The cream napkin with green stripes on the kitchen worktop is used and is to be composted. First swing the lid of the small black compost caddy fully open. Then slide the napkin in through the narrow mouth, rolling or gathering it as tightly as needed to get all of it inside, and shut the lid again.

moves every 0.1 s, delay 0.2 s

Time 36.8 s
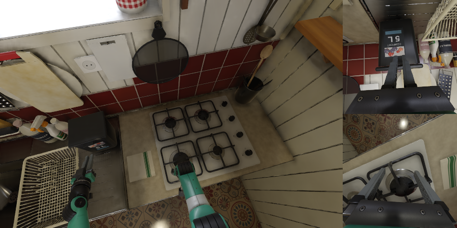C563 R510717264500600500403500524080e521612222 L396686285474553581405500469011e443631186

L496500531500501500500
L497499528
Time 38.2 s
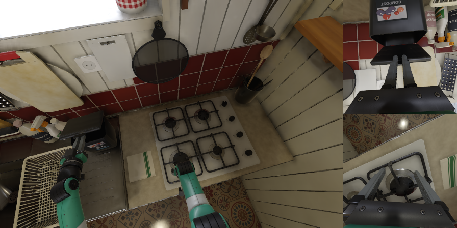C563 R510717264500600500403500524080e521612222 L393662303473543586405500470011e437632195

L491468528
L490471530
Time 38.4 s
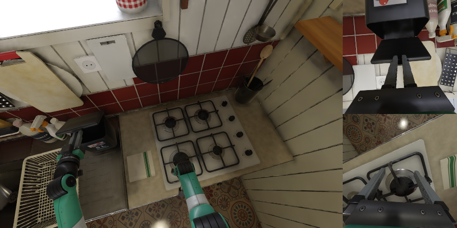C563 R510717264500600500403500524080e521612222 L391656307472540588405500470011e436632197

L490476530
L491480529
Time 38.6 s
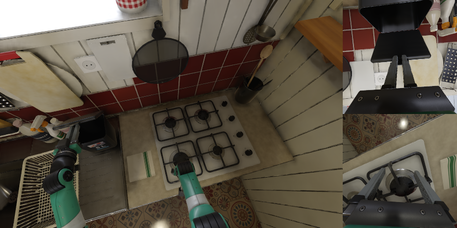C563 R510717264500600500403500524080e521612222 L390651311472538588405500470011e434632201

L492484527
L492486526
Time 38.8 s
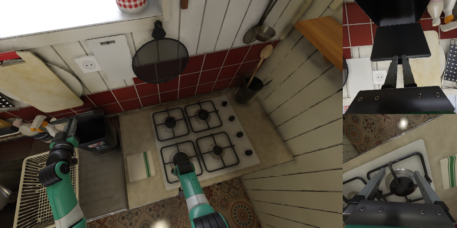C563 R510717264500600500403500524080e521612222 L388647317472538588405500470011e432631206

L493490524
L494493520
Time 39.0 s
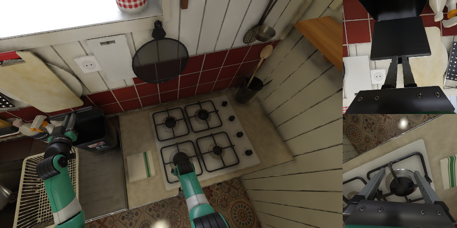C563 R510717264500600500403500524080e521612222 L387644321472538588405500470011e430630211

L495495516
L496496513
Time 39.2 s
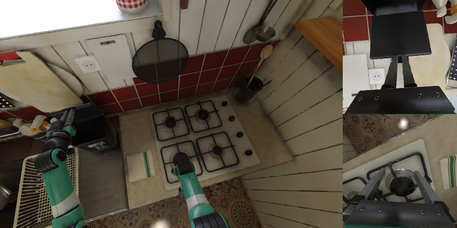C563 R510717264500600500403500524080e521612222 L386642325472538588405500470011e428629215

L497497509
hold
